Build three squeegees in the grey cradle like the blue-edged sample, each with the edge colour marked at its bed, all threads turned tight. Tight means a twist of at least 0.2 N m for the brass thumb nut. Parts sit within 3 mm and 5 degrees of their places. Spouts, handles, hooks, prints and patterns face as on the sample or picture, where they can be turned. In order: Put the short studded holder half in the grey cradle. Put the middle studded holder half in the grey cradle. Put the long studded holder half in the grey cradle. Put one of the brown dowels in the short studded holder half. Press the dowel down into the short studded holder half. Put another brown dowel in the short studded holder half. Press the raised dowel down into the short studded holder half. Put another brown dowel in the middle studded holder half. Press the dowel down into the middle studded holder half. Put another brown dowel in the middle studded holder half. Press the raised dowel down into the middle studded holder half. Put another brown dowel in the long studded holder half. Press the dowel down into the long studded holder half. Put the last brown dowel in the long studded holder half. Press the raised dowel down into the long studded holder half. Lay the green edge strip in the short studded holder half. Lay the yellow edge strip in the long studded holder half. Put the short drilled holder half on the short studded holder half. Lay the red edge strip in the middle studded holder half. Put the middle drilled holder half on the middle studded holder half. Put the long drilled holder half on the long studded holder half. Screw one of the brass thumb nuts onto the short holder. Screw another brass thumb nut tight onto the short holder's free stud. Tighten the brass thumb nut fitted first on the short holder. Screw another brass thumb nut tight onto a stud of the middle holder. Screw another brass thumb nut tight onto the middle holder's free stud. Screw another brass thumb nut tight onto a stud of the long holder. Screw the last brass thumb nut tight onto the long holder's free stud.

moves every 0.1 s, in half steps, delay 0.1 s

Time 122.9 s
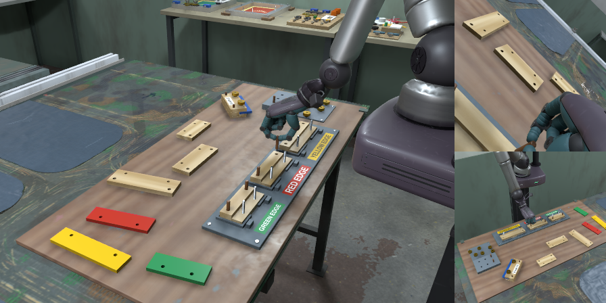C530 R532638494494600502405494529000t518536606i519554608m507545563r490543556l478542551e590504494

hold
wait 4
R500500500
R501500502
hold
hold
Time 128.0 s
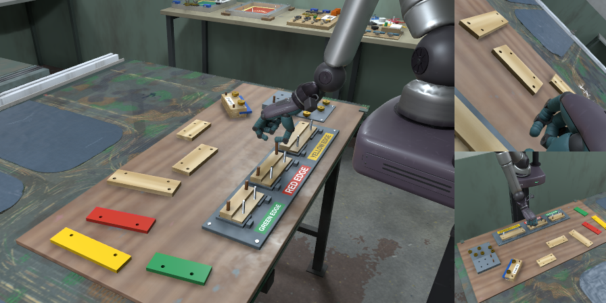C530 R528639495493600504405492529007t517532605i518564608m507544574r490540566l479539560e585506495

R502520499t500497503
R504522498t501495504
R504522498t501493505
R504522498t501492506
Rt500490507
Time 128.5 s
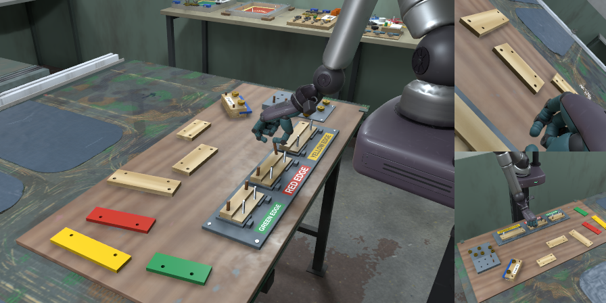C530 R528640495493600504405492529003t517536601i518564608m507544574r490540566l479539560e584507496

R504518498t500489508
Rt500488509
Rt500487510
Rt500486511
Rt500485511
R506522498t500484511
R506524498t500484510
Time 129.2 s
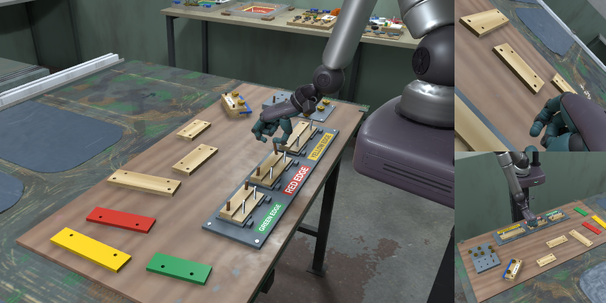C530 R528640496493600505405492529004t517534602i518564608m507544574r490540566l479539560e584507496

R506530498t500483509
R506536498t501483509
R506540498t501483509
R502534499t501490505
R503536497t501492505
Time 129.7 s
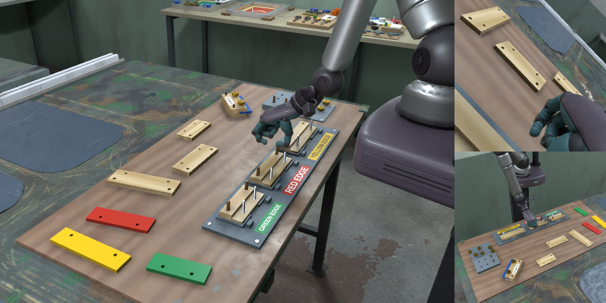C530 R528642496494600504405493529013t517526605i518564608m507544574r490540566l479539560e583508497

R503538497t501493505
Rt502494504
R502534499t502495504
R502526499500500504500t503496504
R502520499t503497503
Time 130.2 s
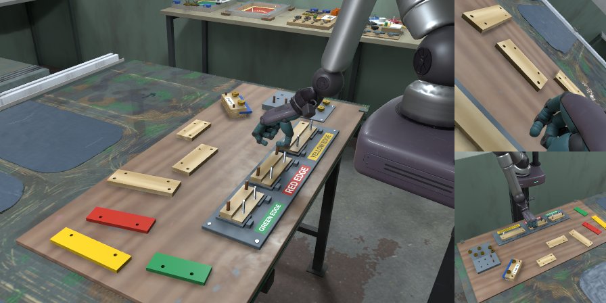C530 R528643495495600504404493529012t516527602i518564608m507544574r490540566l479539560e582509497

R502514499
R499506498
R499500498
R501494497
R501490497
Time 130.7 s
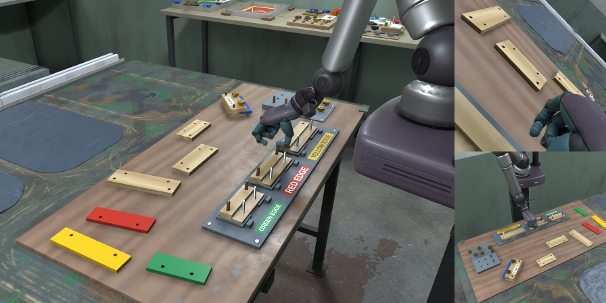C530 R528642496493600504405493529012t518526603i518564608m507544574r490540566l479539560e583509497

R503486497
R504484498t500498501
R511484500t499503501
R520488502t498506501
R525492503t499506500
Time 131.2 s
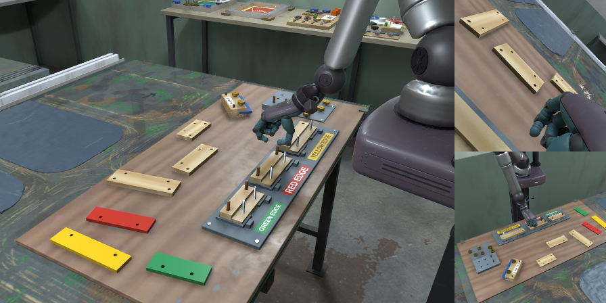C530 R529640496492600504405492529013t518526606i518564608m507544574r490540566l479539560e585507496

R520494500
Rt500501501
Rt500500501
R502500499
hold
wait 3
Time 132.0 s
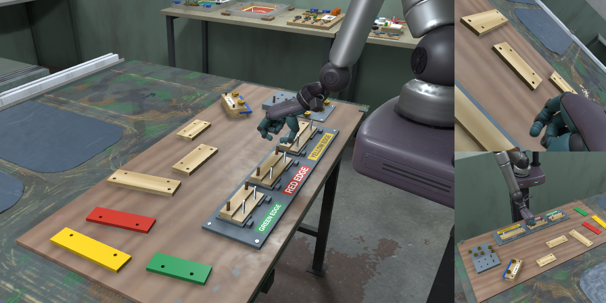C530 R532639496492600504405492529009t518530607i518564608m507544574r490540566l479539560e588506496

R504500498
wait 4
R499502498
R490504496
R480510493
R480512493
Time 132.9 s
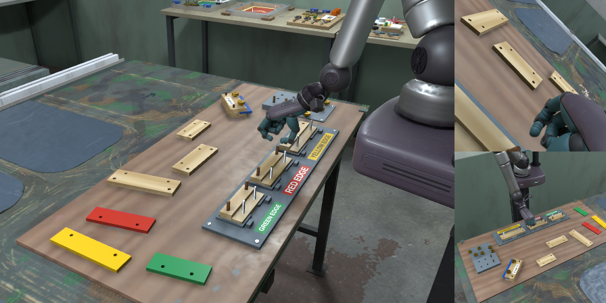C530 R532639496492600504405492529009t518530607i518564608m507544574r490540566l479539560e588506496

R487514495
R495514498
R498516496
R498518496
R499520498
